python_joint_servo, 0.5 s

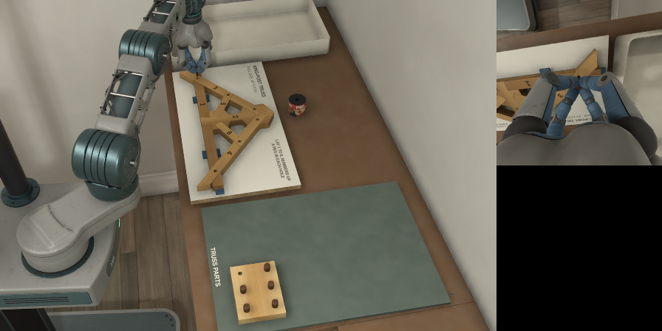R joints -41 -31 60 35 1 85 26, 348 619 82, 0 0 -100, 70 71 0, 7, tips 0 -13 156, 13 0 157, 0 13 157, -14 0 157. Torso joints 583. Base. Camera 472 -750 1115, 1 68 -73, 100 -3 -2
arm.servo_j([-0.719, -0.544, 1.052, 0.606, 0.014, 1.481, 0.456])
arm.gripper.move(0.007)
arm.move_thumb(0.000, -0.013, 0.156)
arm.move_index(0.013, 0.000, 0.157)
arm.move_middle(0.000, 0.013, 0.157)
arm.move_ring(-0.014, 0.000, 0.157)
torso.move(0.583)
base.move(0.000, 0.000, 0.000)

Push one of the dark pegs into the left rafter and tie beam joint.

arm.servo_j([-0.704, -0.562, 1.059, 0.624, 0.013, 1.456, 0.460])
arm.gripper.move(0.000)
arm.move_thumb(0.000, 0.008, 0.143)
arm.move_index(-0.016, 0.003, 0.137)
arm.move_middle(0.000, -0.018, 0.135)
arm.move_ring(0.015, 0.003, 0.137)
